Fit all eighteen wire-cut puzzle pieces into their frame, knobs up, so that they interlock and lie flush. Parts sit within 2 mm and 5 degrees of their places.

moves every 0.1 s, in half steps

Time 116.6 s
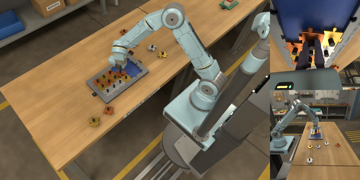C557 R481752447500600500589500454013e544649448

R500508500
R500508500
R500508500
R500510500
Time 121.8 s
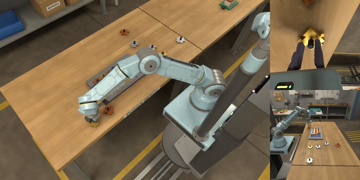C557 R448757367500600500586500450026e514672400

R497504500
hold
hold
hold
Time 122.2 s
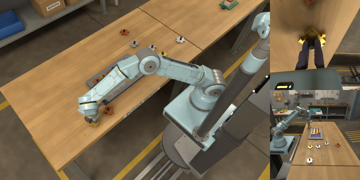C557 R448757367500600500586500450013e513673400

hold
R500498500
R500486500
R501466504500502500500
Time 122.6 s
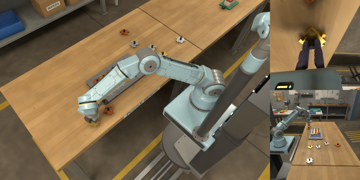C557 R448755367500600500586500450013e514672400

R504444521501512501500
R509432537500524500500
R513446552500540500500
R515466562501550499500
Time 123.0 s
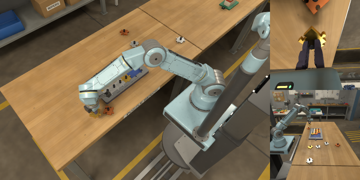C557 R450744376500600500572500431013e519664404

R516482563501554499500
R516492563500554500500
R518496565500554500500
R518498568500556500500
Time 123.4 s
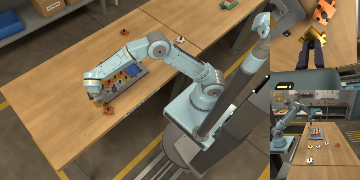C557 R454742390500600500538500408013e524657409

R516498563500554500500
R518498565501554499500
R516498566501554499500e514486525
R516498566500554500500
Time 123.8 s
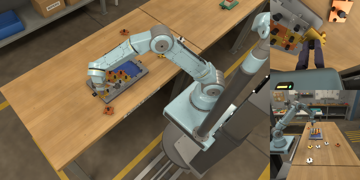C557 R457742404500600500497500400013e527654414

R518498565500554500500
R518498565503554500500
R516498566501554499500
R516498566500554500500
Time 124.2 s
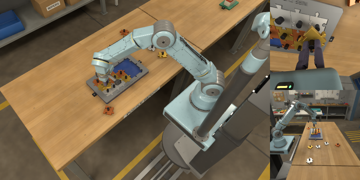C557 R461742419500600500456500410013e530651418

R518498565500554500500
R518498565500556500500
R518500565500554500500
R518500565501554499500
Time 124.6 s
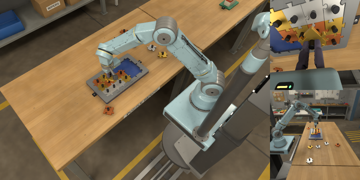C557 R465742433500600500423500436013e532649422

R518498565501554499500
R516500566501554501500
R519504569501552501500
R518510568500546500500
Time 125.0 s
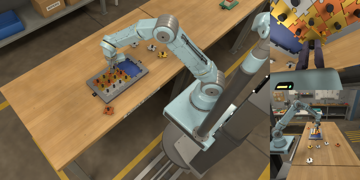C557 R468743448500600500404500471013e533649426

R515522556500530500500
R510532544500516500500
R507532521
R501522507
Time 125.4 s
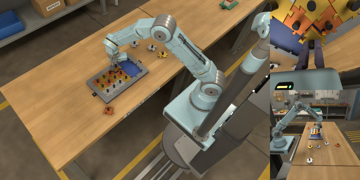C557 R470749456500600500402500482013e532652430

hold
R500502500
hold
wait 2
R500502500
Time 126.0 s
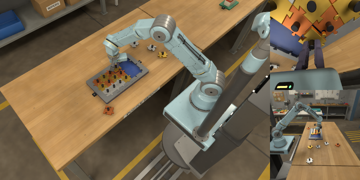C557 R470750456500600500402500482013e531653430

R499506501
R499508501
R499506501
R500506500
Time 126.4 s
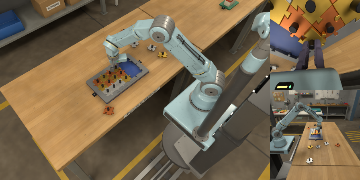C557 R470752456500600500402500482013e530654431

R500508500
R500510500
R500510500
R501508499
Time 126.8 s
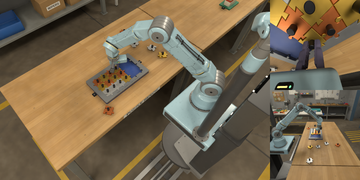C557 R470754456500600500402500482013e529655431

R501506499
R500504500
hold
hold
R500502500500500500513
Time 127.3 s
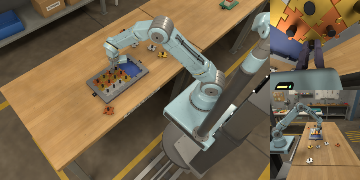C557 R470755456500600500402500482013e529656431

hold
hold
hold
R500494500
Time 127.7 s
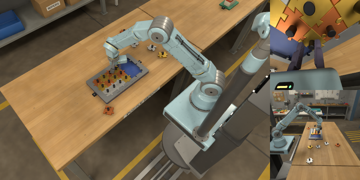C557 R470755456500600500402500482026e529656431

R497480500
R502462510
R510446527
R523448551
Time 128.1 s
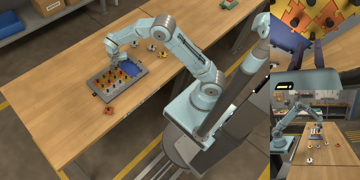C557 R471748459500600500402500482026e532652431

R535468570
R540486584500502500500
R543496587
R543498584500502500500
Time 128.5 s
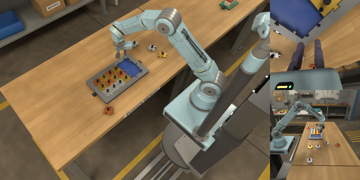C557 R479743476500600500402500483026e538650440

R542500586
R543500587500502500500
R545502589
R542502586500502500500
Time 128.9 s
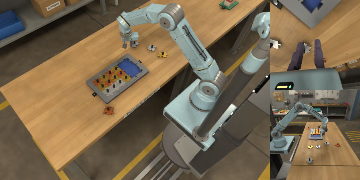C557 R488743495500600500401500484026e542652450

R542504583
R538508573
R530512560
R520516542
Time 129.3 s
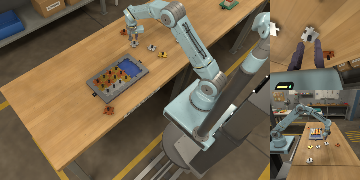C557 R496745511500600500401500484026e545656459

R513516524
R506510508
hold
R500502500
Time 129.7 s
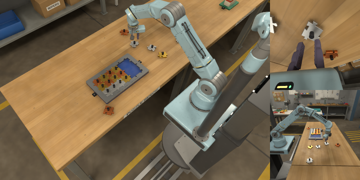C557 R498747514500600500401500484026e545658462

hold
hold
R499506501
R499514501
R499524501
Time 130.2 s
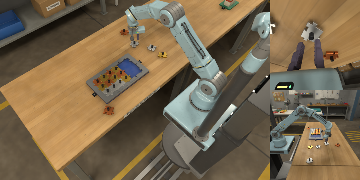C557 R498749515500600500401500484026e545659462

R500530500500502500500
R501532499
R504530499
R506520500
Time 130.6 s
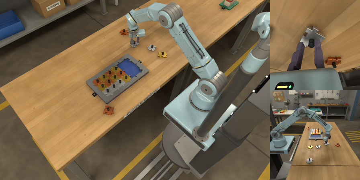C557 R498756515500600500401500485026e543662464

R504512501500500500474
R503506500
hold
hold
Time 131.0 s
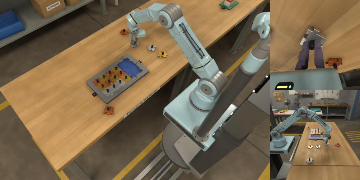C557 R499757515500600500401500485013e543662464

hold
hold
R500498500
R500484500
R500466497500498500500
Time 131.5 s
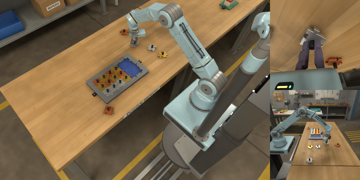C557 R499755515500600500401500485013e544662464

R501446482500486500500
R502436463500472500500
R505446443500460500500
R509464431500450500500
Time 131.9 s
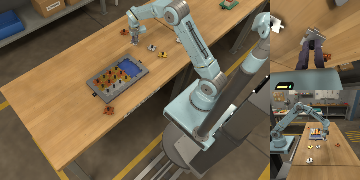C557 R500744505500600500408500462013e548652458

R508482424500448500500
R508490421500448500500
R508496421499448499500
R509498419499448499500
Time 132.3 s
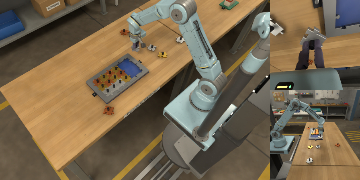C557 R502742488500600500430500428013e553644450

R508498421500448500500
R508496421500448500500
R509498419500448500500
R509500419500448500500
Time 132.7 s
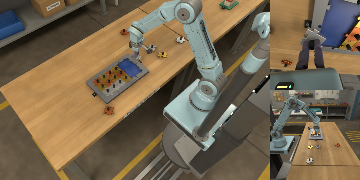C557 R504742470500600500463500407013e557638444

R508504424500450500500
R508510424499452501500
R506522439499468501500
R507534456499482499500
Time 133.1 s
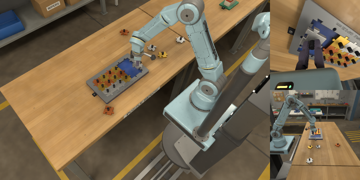C557 R506746455500600500492500400013e559636439

R503532477
R501522493500498500500
R500510500
hold
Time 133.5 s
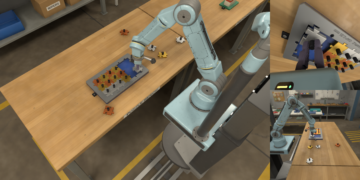C557 R506751454500600500495500400013e556638440

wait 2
R500500500
R500504500
R500508500
R499508501
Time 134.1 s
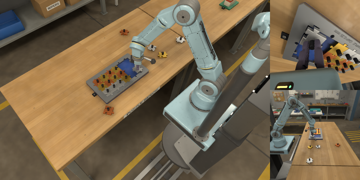C557 R506752454500600500495500400013e555638440

R500508500
R500508500
R500508500
R500508500
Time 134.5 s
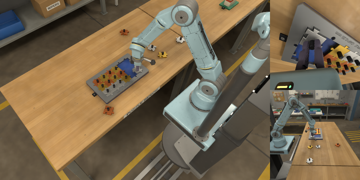C557 R506754454500600500495500400013e553639441

R500508500
R500508500
R500506500
hold
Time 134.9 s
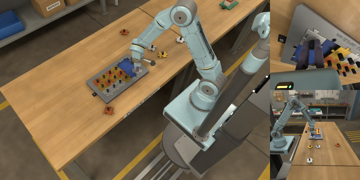C557 R506755454500600500495500400013e552640441

hold
R500498500500500500500
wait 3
R500500500500500500513
hold
hold
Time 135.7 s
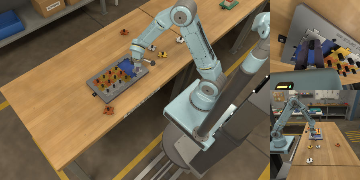C557 R506755454500600500495500400020e552640441

hold
R500496500
R500482497
R507464501
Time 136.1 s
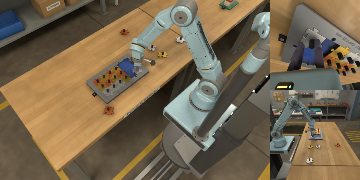C557 R506754453500600500495500400026e553639440

R524448518500504500500
R543446539500508500500
R559464555500512500500
R570482566500516500500
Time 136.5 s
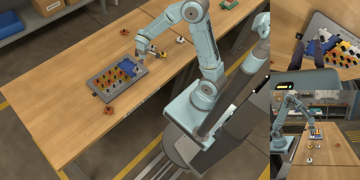C557 R514744461500600500489500401026e564633440

R576494571499518499500
R576500571499518499500
R576500571500518500500
R577500573500518500500
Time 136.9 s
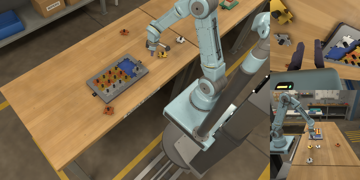C557 R531743477500600500476500403026e573632444

R576500571500518500500
R576500571500518500500
R576500569501518499500
R576500571501518499500
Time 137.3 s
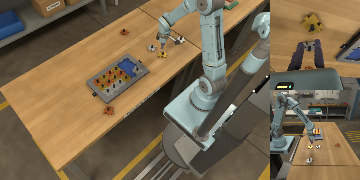C557 R547743492500600500462500407026e581632450

R576500571500516500500
R579500571500518500500
R574502570500518500500
R574502570500516500500
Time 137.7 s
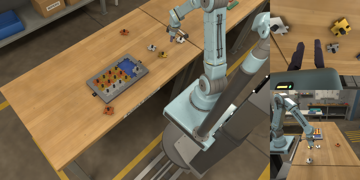C557 R563743508500600500450500413026e587634457

R576504569500516500500
R569506564501512499500
R556510552501506499500
R541514538500504500500
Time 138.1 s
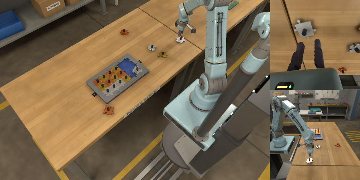C557 R578744522500600500443500418026e593638465

R524516521
R510514510
hold
hold
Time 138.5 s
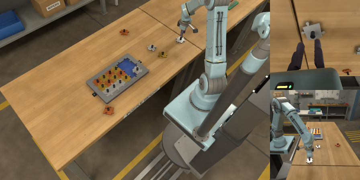C557 R582747525500600500442500418026e595641468

R500500500
hold
R499502499
R496508496
R496518496
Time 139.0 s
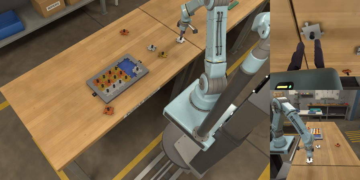C557 R581748524500600500442500418026e595641468

R497526497
R499532499
R500534500
R503530503
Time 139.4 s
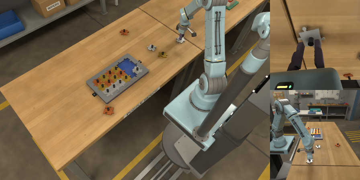C557 R581755524500600500442500418026e594644472

R503520503
R503510503
hold
hold
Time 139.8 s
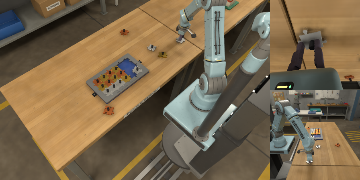C557 R581757525500600500442500418026e594645473

R499500501500500500474
hold
hold
hold
